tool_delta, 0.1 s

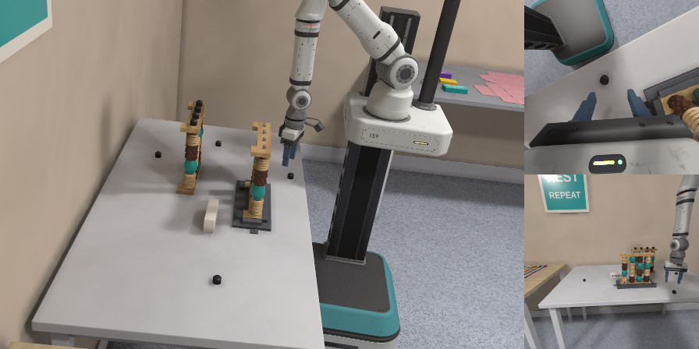R 195 838 1764, 0 100 0, -36 0 -93, 58. Base. Camera 916, 6 46 89, 99 -12 0

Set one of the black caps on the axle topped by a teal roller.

R506491501500500518500
